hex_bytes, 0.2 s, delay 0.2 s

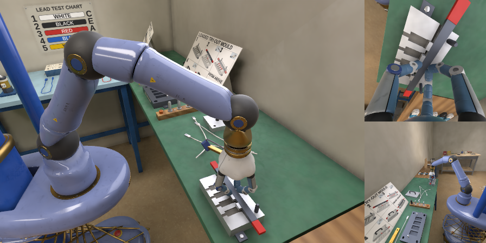R 121 483 391, 6 100 6, 95 -8 32, 12, tips 0 -16 146, 7 11 140, -4 11 141. Base. Camera 532, -2 55 83, 100 4 0

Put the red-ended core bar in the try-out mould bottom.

7FB80181586B7E47CDFFF800800800800800800800800800800800800
